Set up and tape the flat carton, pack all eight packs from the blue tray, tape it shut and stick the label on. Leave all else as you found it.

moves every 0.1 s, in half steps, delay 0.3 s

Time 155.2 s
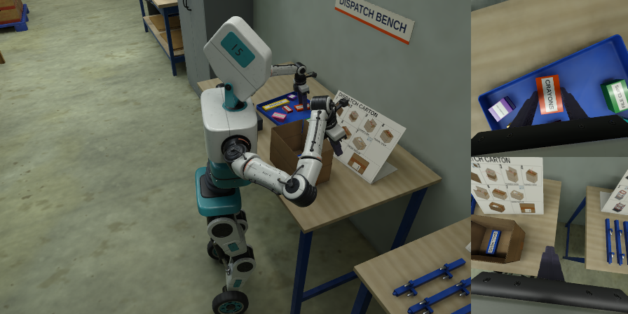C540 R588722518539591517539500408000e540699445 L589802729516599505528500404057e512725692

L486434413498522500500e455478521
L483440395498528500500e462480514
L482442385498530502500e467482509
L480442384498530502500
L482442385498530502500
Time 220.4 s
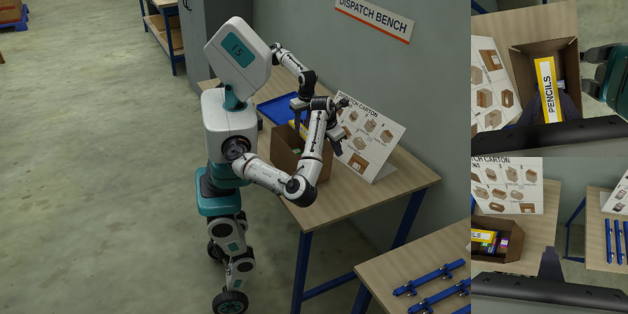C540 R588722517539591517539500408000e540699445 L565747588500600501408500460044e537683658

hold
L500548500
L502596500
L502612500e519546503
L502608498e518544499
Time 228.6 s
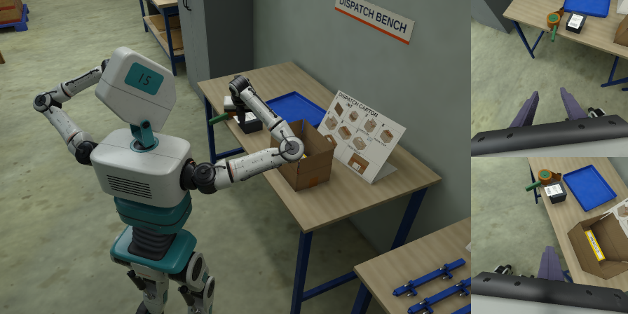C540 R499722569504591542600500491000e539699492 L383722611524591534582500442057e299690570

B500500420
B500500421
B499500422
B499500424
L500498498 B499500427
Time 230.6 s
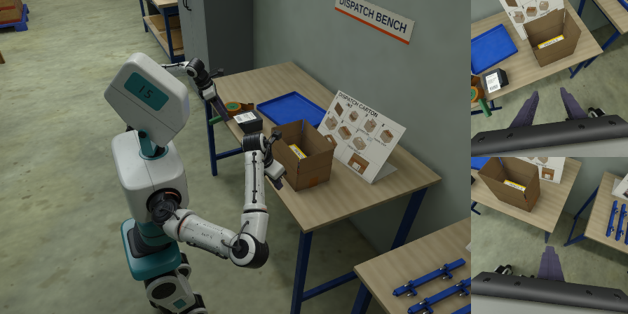C540 R528722474533591526562500422000e501699392 L480722587542590506514500401057e393690620

B559500500
B557500500
B550500500
B540500500
B528500500
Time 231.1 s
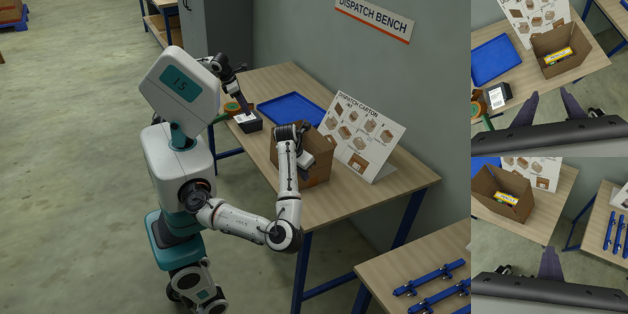C540 R555722486533591526562500422000e527699403 L506722598542591506514500401057e419690631

B514500500
hold
hold
hold
hold
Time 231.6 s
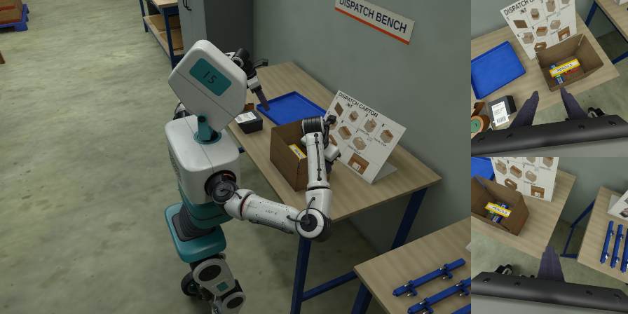C540 R574723494532591526562500422000e545699411 L525723607541591506514500401057e437690639

hold
hold
R501504506500500502500 L505506503498498500481
R507522541504504510500 L530536526485492506500
R515540581507510517500 L558568549471484511462
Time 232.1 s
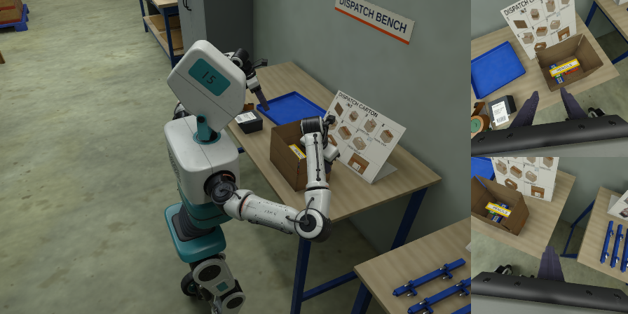C540 R573722494533591526562500422000e545699411 L524722606542591506514500401057e437690639

R520550600507510519500 L573584563466480514500
R518550600509510519500 L573582563465480512460
R515548597509510521500 L570580560465480512473e553524500
R517548596509512521500 L565574554467482511500e558522495
R518550600511512519500 L542546536481488505500
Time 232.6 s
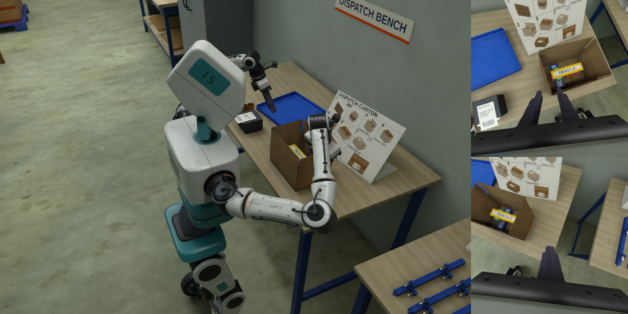C540 R575730508524593528557509419000e552700422 L534735615535594493525484405027e442695640

R518548600511510519500e519518572 L514516512
R515546597511510519500e516518574 L502498500
R514542591511510517500e511522571
R511528557506506511500
R505508519
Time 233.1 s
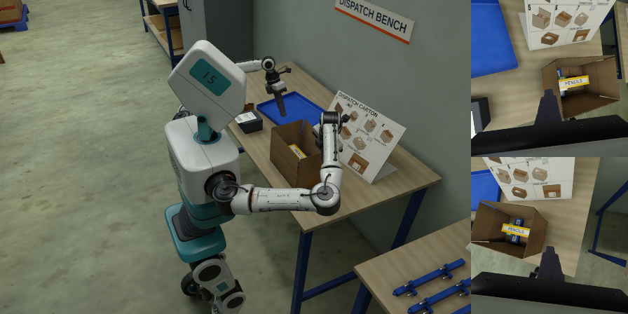C540 R580744535509594534545527415000e559704443 L547750626529593476538466414000e453700640

hold
hold
hold
hold
R497536505 L501536496
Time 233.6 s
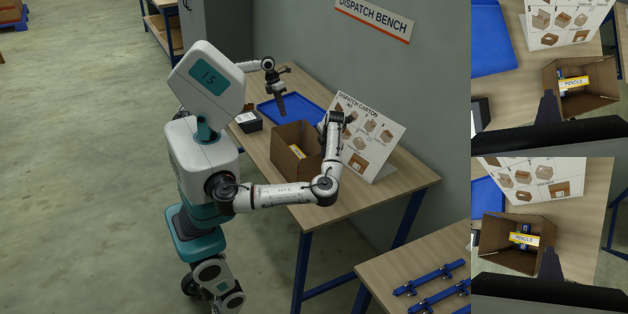C540 R582749548502593537538534414000e561707453 L547749626530593477538466414000e453700640

R494568511 L504568489
R491556522500502500500 L511554480
R489520530 L514520472
R482500537 L516500461500502500500
R481496544 L519496456e521490493
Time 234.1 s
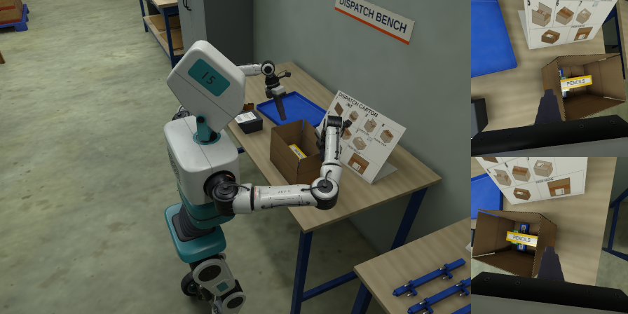C540 R581757549502593537538534414000e561711453 L548757625530593477538466414000e453703641

R481502546 L521502454e523486490
R479508548 L521508452
R477516548e496502537 L520516450
R479522548e495504533 L521522452
R480532542 L519532456
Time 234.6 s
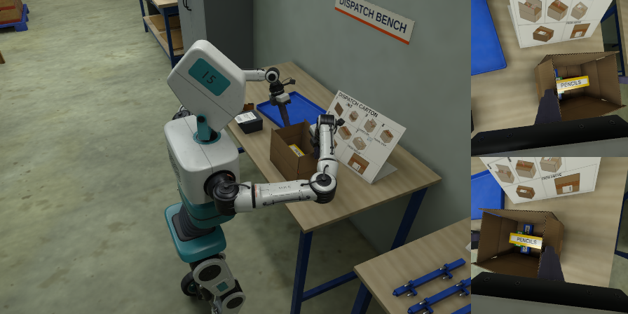C540 R577760559503593537538533413000e561712462 L552760615529593477538467414000e458701639

R482540537 L516538463
R486544528 L513542470
R489544522 L509544478
R492542513 L506542485
R495538509 L503538491
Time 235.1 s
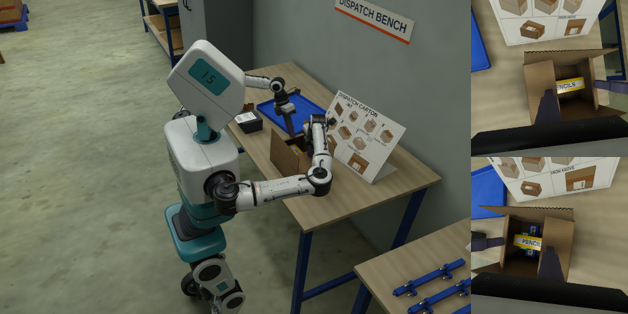C540 R573767570503593537538533413000e560714471 L557767604529593477538467414000e465702637

R497524507 L501526494
R498504502 L499506496
R498458500 L500464498
R498412500e498454502 L500426500
R495392497502498502500e498444498 L500406500
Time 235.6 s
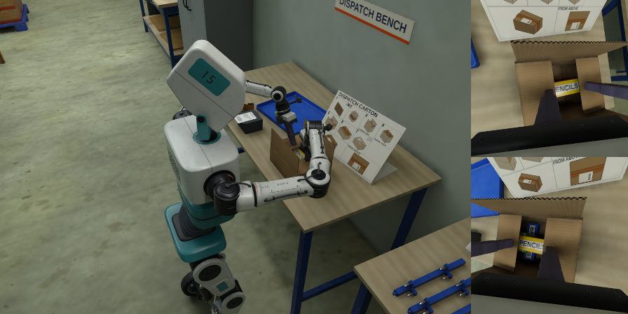C540 R571776573503593537538533414000e559719474 L559776601530593477538466414000e467706637

R486398490505498505500e500454488 L504408497500500500540e502462489
R463424471515496516500e508486450 L521426493505500503540e525460478
R438448453524492526500 L541448487511500506540e553462461
R422466440530490534500 L563474478517500507540e580468443
R417474438532488535500 L573492474522500509540
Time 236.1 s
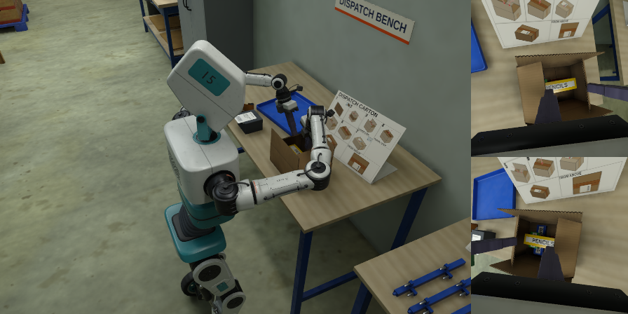C540 R569755573501592539538536415000e559709473 L559758601530593476538466414000e467699635

R445486460520492525500 L546500485515500506540
L515502496506498501540
R494502503500498502500 L501500506502498498540
L499500504500500498525
hold
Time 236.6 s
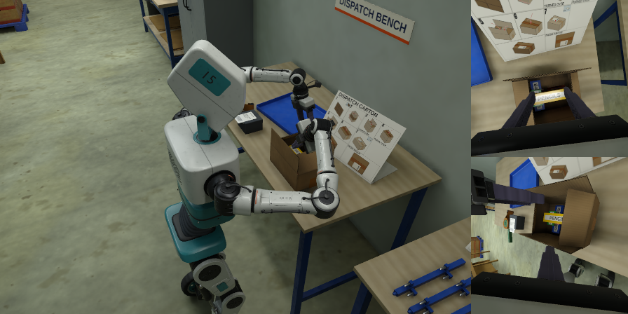C540 R552745559476577559531564430000e561718449 L573751595523597489539481410083e485692621

R502500498
L500500500
R500510502 L500512502
R500526502 L500532502
R498530502 L503542495496500499500
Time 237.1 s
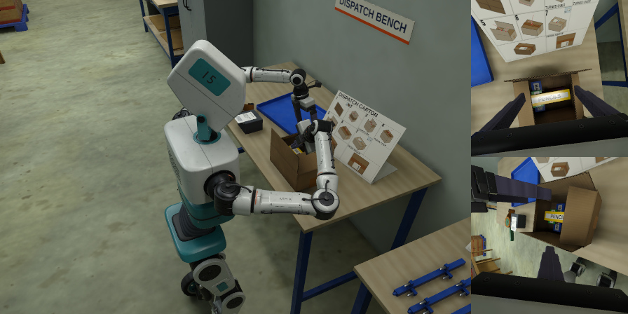C540 R551745559474577559531564430000e561718449 L573751596524597490540481410128e485692621

R500516502 L511538480491500497500
L514532473487500494500
L512534474483500493500
L507532483
L504524489504500501500
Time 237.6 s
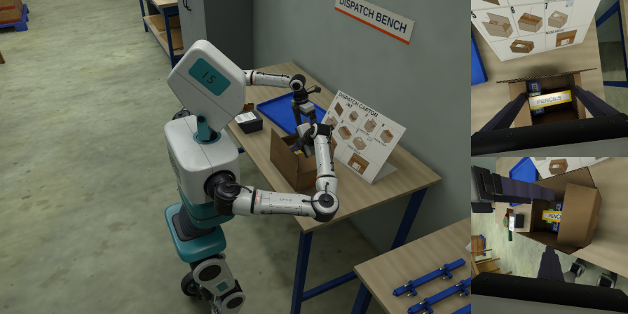C540 R551750560474577559531564430000e561721449 L574758594525596487539478411128e485696623

L501522496517500505483e523484476
L497524507522500509500
L496530513524500510472
L496534513526500512500
L497534507522500511488
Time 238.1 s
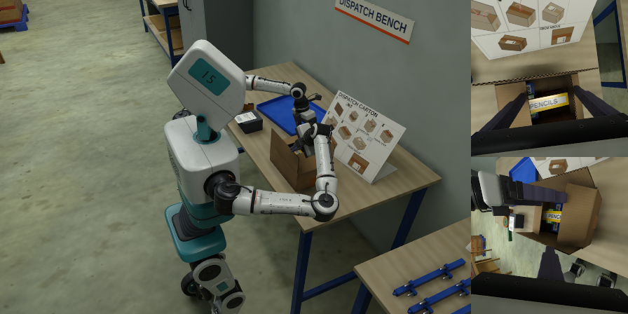C540 R551750560474577559531564430000e561721449 L576766590526596486539476411128e487699622

L499536504515500508500
R500506502 L498538502509500505500
R500518502 L498534502
R500520500 L498526500
L498516500
